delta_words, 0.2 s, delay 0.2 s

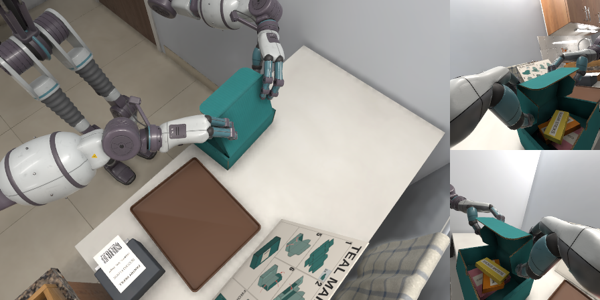R -21 669 387, 56 77 31, 83 -55 -13, 50, tips 22 23 154, 30 94 155, 6 93 154. L 103 670 534, -16 76 -63, -33 56 76, 48, tips 21 -24 153, 30 -93 155, 6 -92 154. Base. Camera 820, 0 89 45, 100 0 0

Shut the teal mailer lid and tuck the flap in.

R left 9 down 14 away 8 tipnear 4 ccw 2 tipright 8 close 1t500500499i500499500m500500499 L left 9 down 14 away 7 tipnear 7 cw 2 tipright 5 close 2t500499500i500502500m500500500 B500500500
